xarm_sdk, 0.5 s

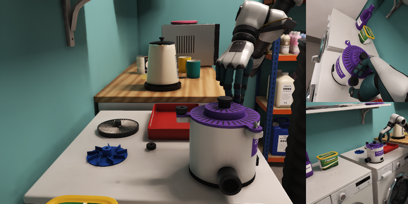R 415 -332 171, 1 1 -100, 97 -26 1, 38, tips 15 20 124, 24 73 125, 6 73 125, -10 40 66, -21 39 60. Base. Camera 1108 -275 354, -88 -38 -28, -38 92 -3
arm.set_servo_cartesian([414.9, -332.5, 170.9, 179.5, -0.7, 75.0])
arm.set_gripper_position(336)
arm.move_thumb(14.9, 20.3, 124.1)
arm.move_index(24.2, 73.4, 125.4)
arm.move_middle(6.0, 73.2, 125.3)
arm.move_ring(-9.9, 40.3, 65.6)
arm.move_little(-21.4, 39.3, 59.5)
base.move(0.0, 0.0, 0.0)

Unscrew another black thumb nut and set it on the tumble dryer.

arm.set_servo_cartesian([415.3, -330.7, 169.5, 180.2, -0.2, 21.2])
arm.set_gripper_position(218)
arm.move_thumb(15.0, 26.1, 124.1)
arm.move_index(23.5, 64.7, 125.5)
arm.move_middle(6.0, 64.5, 125.3)
arm.move_ring(-9.9, 40.3, 65.3)
arm.move_little(-21.2, 39.3, 59.5)
base.move(-0.1, 0.0, 0.0)
